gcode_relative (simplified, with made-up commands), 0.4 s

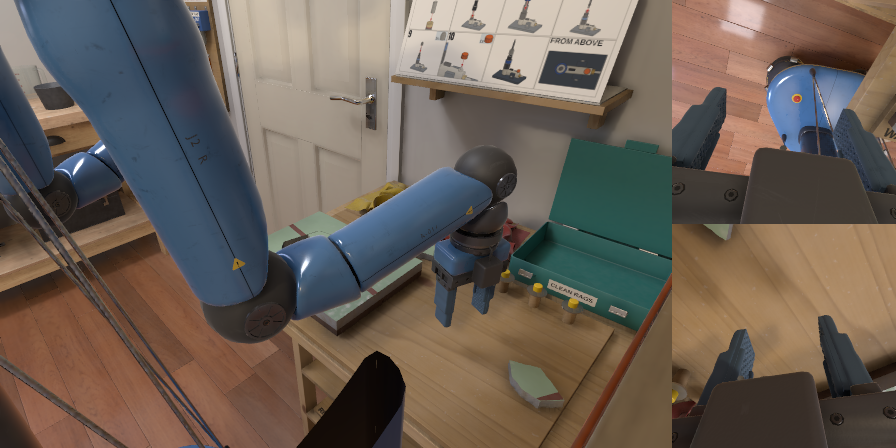R 427 -357 878, 0 1 -100, -88 48 0, 57. L 400 260 911, 0 0 -100, 0 -100 0, 94. Base. Camera -60 -523 1318, 66 56 -50, 63 -78 -4

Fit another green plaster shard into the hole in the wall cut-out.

T1 G91 G1 X-17.6 Y-90.8 Z-3.8 A-0.2 B0.3 C-8.8 S57.3
